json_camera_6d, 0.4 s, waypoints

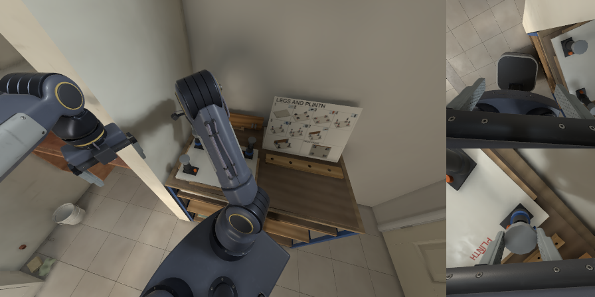R -144 -87 806, -1 61 79, -56 -66 50, 48. L -284 53 416, 0 62 79, 69 -57 45, 110. Base. Head -46 52. Camera 727, 0 -61 -79
{"right": {"position": [-0.144, -0.087, 0.806], "rotation": [-0.830, 0.434, -0.351, -0.558, -0.659, 0.505], "gripper": 0.048}, "left": {"position": [-0.284, 0.053, 0.416], "rotation": [-0.725, -0.543, 0.423, 0.689, -0.571, 0.446], "gripper": 0.110}, "base": [0.000, 0.000, 0.000], "head": [-0.811, 0.909]}

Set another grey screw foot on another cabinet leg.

{"right": {"position": [-0.143, -0.086, 0.807], "rotation": [-0.865, 0.393, -0.310, -0.501, -0.684, 0.531], "gripper": 0.063}, "left": {"position": [-0.284, 0.053, 0.416], "rotation": [-0.725, -0.544, 0.423, 0.689, -0.572, 0.446], "gripper": 0.110}, "base": [0.000, 0.000, 0.000], "head": [-0.810, 0.908]}
